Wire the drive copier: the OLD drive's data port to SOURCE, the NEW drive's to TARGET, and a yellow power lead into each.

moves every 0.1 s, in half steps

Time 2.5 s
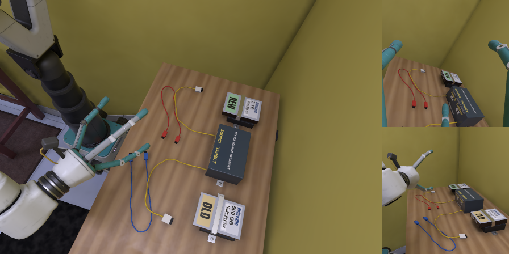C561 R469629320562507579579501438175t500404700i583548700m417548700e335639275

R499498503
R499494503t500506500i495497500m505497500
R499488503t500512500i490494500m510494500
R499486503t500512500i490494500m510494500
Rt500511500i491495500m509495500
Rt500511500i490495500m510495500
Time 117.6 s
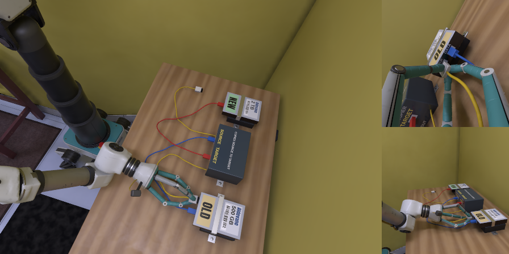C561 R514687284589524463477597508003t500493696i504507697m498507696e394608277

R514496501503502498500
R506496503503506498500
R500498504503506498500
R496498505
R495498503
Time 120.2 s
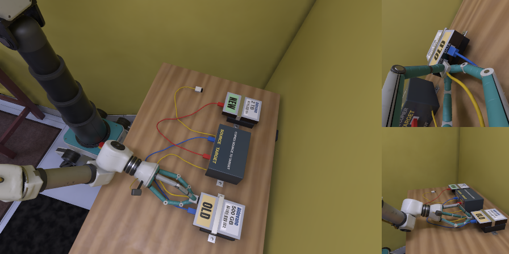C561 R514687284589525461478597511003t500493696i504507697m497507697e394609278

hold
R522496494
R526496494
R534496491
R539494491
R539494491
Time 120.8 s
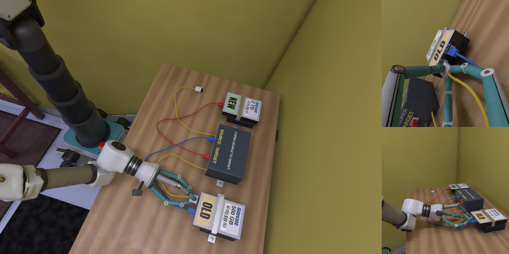C561 R515687283589525461478597511003t500494695i504508698m498509697e395609278

hold
hold
hold
R534496494
R535496493
R535496493
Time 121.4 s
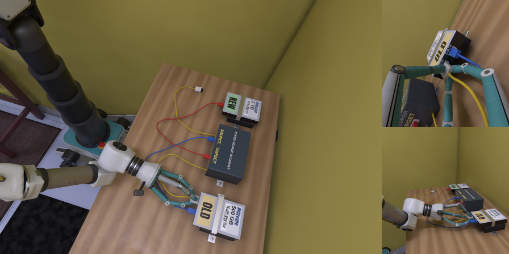C561 R516687283589525461478597511003t500495694i504509698m498509697e395609278

R537496492
hold
R535496493
Rt500530487
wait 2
R523500496
R512502500
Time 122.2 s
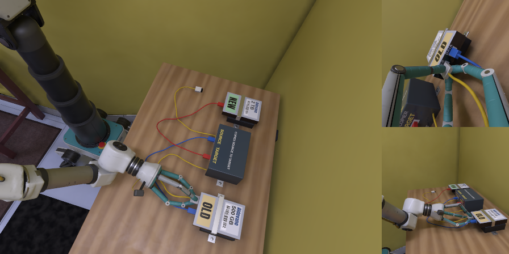C561 R516687283589525461478597511003t500495694i504509698m498509697e395609278

R501504502
R495504503
R496504505t500531486i460471472
R496504505
hold
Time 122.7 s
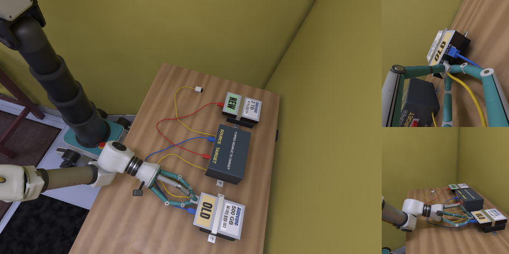C561 R515687283589524461479597511003t500493695i504508698m497508697e394609278

hold
Rt500529488i464474476m534474477
Rt500513496i482484489m516485490
R499502503t500495502i504497499m495497500
R499502503t500488503i513502501m486502502
Rt500489503i514504502
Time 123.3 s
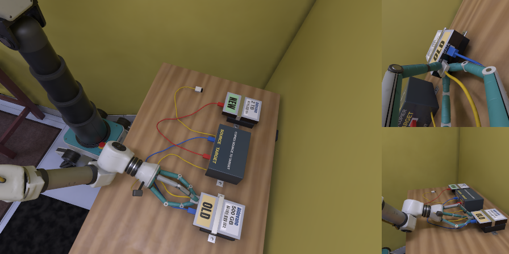C561 R515688283589524461478597511010t500486698i508506697m492507698e394609278

Rt500491502i513504502m490503502
Rt500497501i508503501m497501501
Ri505502501
R498498504t500502500
R498502504i500501501m501500500
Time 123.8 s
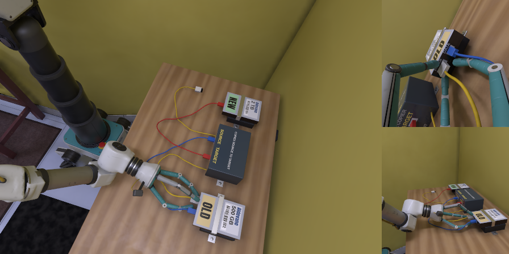C561 R515688283589525461478597511030t500480700i522511700m483510700e394609278

R496504505i499500500
Ri498500500
Ri498500500
Rt500502499i498500499
Rt500503499i498499499
hold
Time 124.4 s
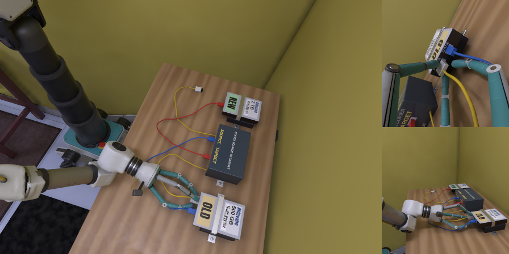C561 R515689284589525461478597511027t500480699i518510699m483510700e394610279

R495496503t500503499
R478494506i499500500
R454488513499500503500t500500501
R429464521503500512500t500499501e453466456
R416436526505500520500e440442438
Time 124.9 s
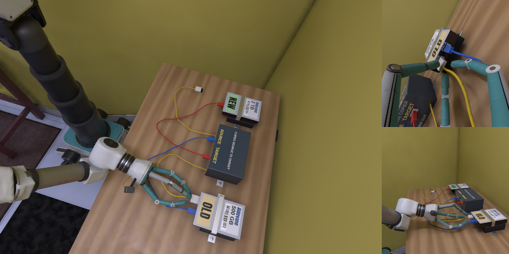C561 R507686286588528461474596512025t500481700i516510699m483510700e390608276

R414418539507500524500e438432434
R419414556507498524500t500498500i502501501m498501500
R441426585508498521500t500495500i505502501m495503500
R465442611506496518500i504502500
R485458629505496516500
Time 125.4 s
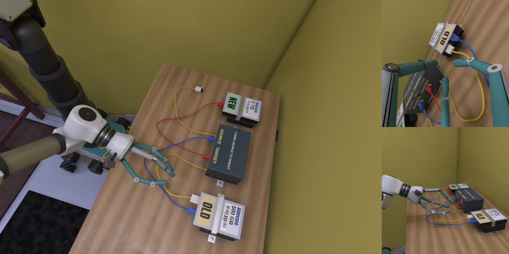C561 R493672301582544464459590517035t500476700i520512700m479512700e382599267

R494468636505496516500e547526528
R499474637506496515500e557532538
R502478638505496513500e564534546
R505482639505496513500
R507486639505496513500
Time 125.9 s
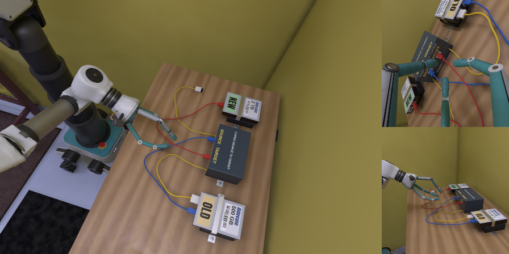C561 R493668330578554469449584519036t500476700i521512700m478512700e394606276

R511488637506496515500
R512490639505496516500
R514492638505494516500
R515494640505494513500e573532589
R517496636505496513500
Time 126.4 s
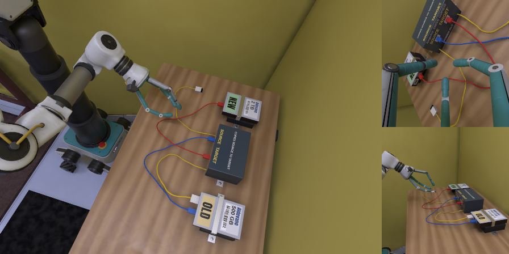C561 R496668360573563474440577520036t500476700i521512700m478512700e410615293

R520498637505496513500
R520502637506496515500
R521506636506494515500
R523512635506494515500
R528518632507494517500
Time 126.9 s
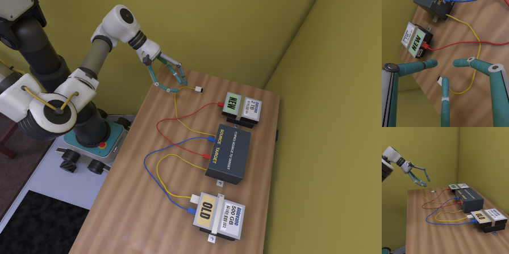C561 R500669386567571478432571521036t500476700i521512700m478512700e423620316

R533530624507496517500
R537538611506496515500
R533544580504496511500
R527542549503496510500
R516530523
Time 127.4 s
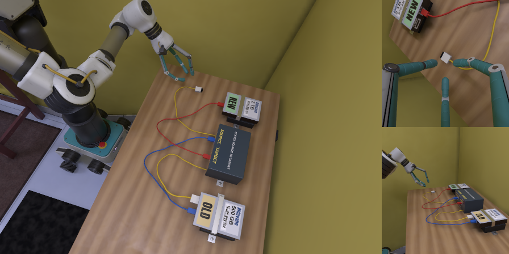C561 R507678407560578483425562521036t500476700i521512700m478512700e429621336

hold
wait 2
R498498501
hold
R506504499
R516516495500496500500
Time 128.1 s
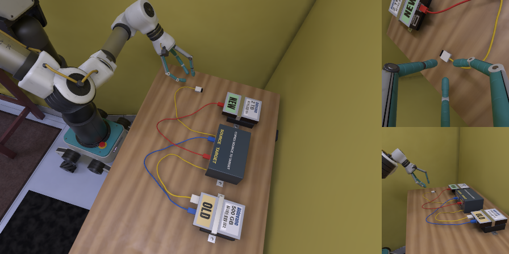C561 R508680408559579484424561521036t500476700i521512700m478512700e429621336

R531530489499494498500
R542544485499492498500
R546550484499492498500
R545550485
R535542489500494500500
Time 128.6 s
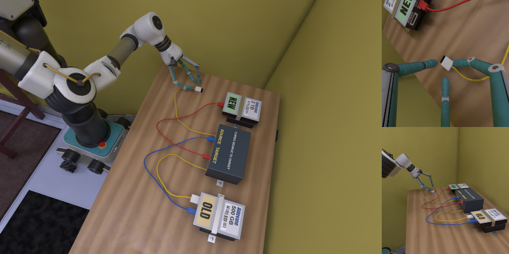C561 R516689405560579486423562517036t500476700i521512700m478512700e430620336

R525534492
R514524496t500506500i496498500m505497500
R505514501
R498508504i496498500
Rt500504498i495497498m505497498
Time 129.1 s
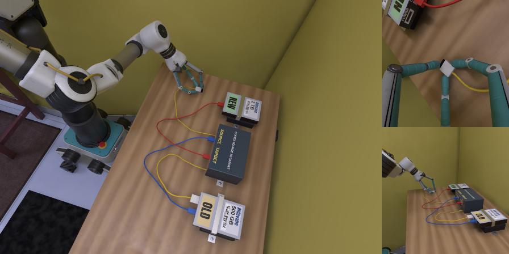C561 R520694404560579487423562516027t500482700i518510700m482509700e430620337

R497504502t500500499i497500500m502500500
Rt500499500
hold
Rm502502500
Ri497502500
Rm503502500
Ri496502500
Rm503503500
R498498501i496503500
R502478499
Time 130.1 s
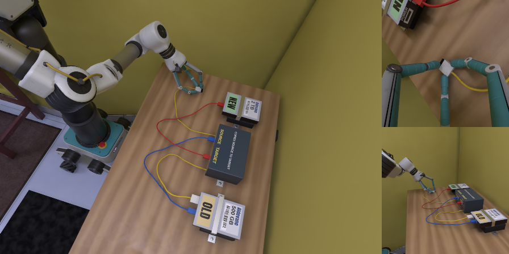C561 R519695404561579487423562516025t500482699i517508700m483508700e430620337

R507454496501502502500t500502500i497502500m502502500
R522422487502502508500i495497498m505498498
R540404477504504514500t500506498i490493496m510494496
R565408460504506519500m511494496
R585426448506508522500i490496497
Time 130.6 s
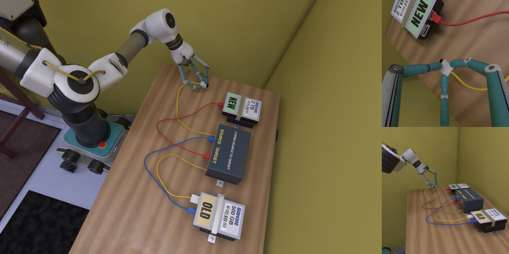C561 R525681400555583487420556519020t500487698i517506699m483507699e435614333

R600452441507508524500
R603474447506506522500
R587492458503504517500
R564502472502504511500
R536502486
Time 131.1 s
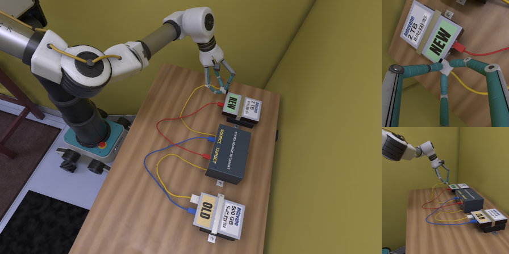C561 R544676389542590488413543524019t500488697i517506699m483506699e445603338

R516500495
hold
hold
hold
hold
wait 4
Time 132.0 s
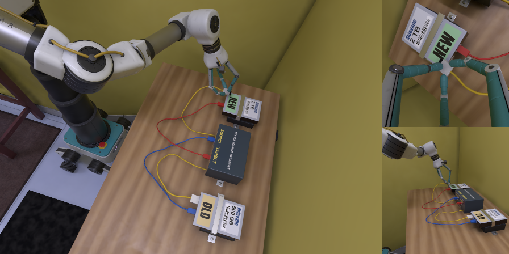C561 R546676388541590488413543525019t500488697i517506699m483506699e445602339

R503504501501500506500
R506508499503500512500i491498498m509498498
R511510498506500518500t500499500i492499498m508499498
R510512501507498519500
R507516500505500516500t500498500i493499498m507499498
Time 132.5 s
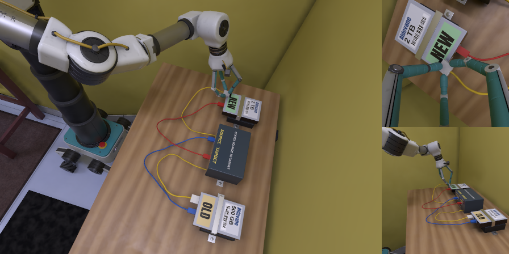C561 R547679388533594491410534526020t500487697i517506699m483506699e447599343

R504518502t500499501m507499499
R498516501497500490500m507500499
R492512502492500475500
R486512504489500462500t500499500i493500499m506500499
R486514504487500459500
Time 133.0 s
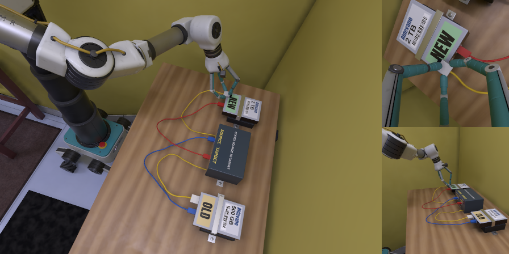C561 R547681388543589488414545525021t500486698i517506699m483506699e445602342

R486516504488500456500
R488518503488500456500
R488520503488500456500
R488522503486500457500
R489524502486500457500
